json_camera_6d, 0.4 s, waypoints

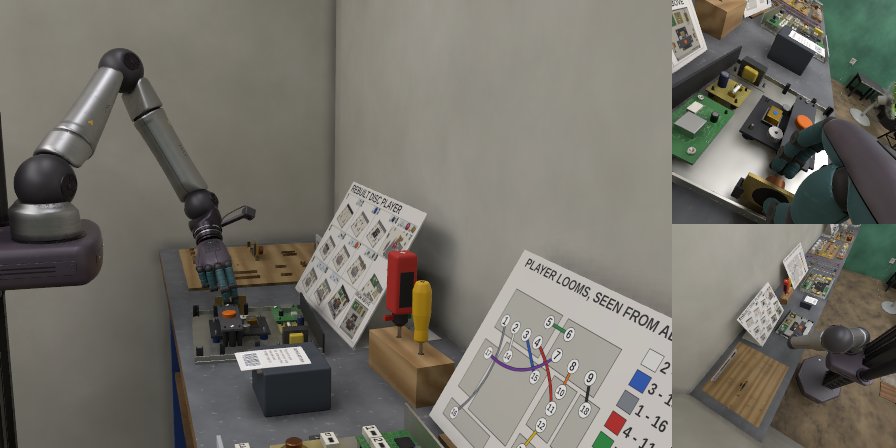R -230 163 1627, 20 97 10, 19 6 -98, 27, tips 15 25 124, 24 66 125, 6 67 125, -10 43 56, -22 42 51. Base. Camera 1368, 1 -98 -21
{"arm": {"position": [-0.230, 0.163, 1.627], "rotation": [0.960, -0.216, 0.178, 0.195, 0.056, -0.979], "gripper": 0.027, "thumb": [0.015, 0.025, 0.124], "index": [0.024, 0.066, 0.125], "middle": [0.006, 0.067, 0.125], "ring": [-0.010, 0.043, 0.056], "little": [-0.022, 0.042, 0.051]}, "base": [0.000, 0.000, 0.000]}

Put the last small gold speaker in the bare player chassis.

{"arm": {"position": [-0.230, 0.137, 1.620], "rotation": [0.960, -0.217, 0.177, 0.194, 0.059, -0.979], "gripper": 0.029, "thumb": [0.015, 0.025, 0.124], "index": [0.024, 0.068, 0.125], "middle": [0.006, 0.069, 0.125], "ring": [-0.010, 0.040, 0.059], "little": [-0.021, 0.040, 0.056]}, "base": [0.000, 0.000, 0.000]}
